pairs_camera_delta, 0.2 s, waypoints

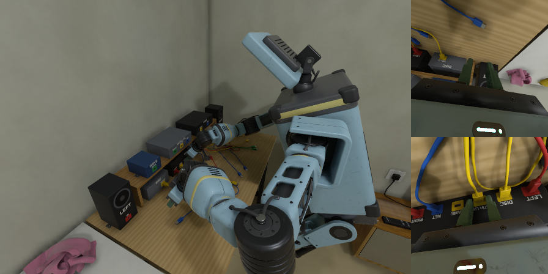R -106 136 1135, -48 61 63, -46 43 -77, 28. L -124 246 725, -44 65 62, -46 43 -78, 29. Base. Camera 706, -1 -88 -48

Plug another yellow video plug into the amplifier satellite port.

R: position x=+0 y=+4 z=+2 rotation rx=-0.4 ry=+0.0 rz=-0.2 grip=+1 | L: position x=-1 y=+1 z=+0 | base forward=+0 left=+0 turn_left=+0.0
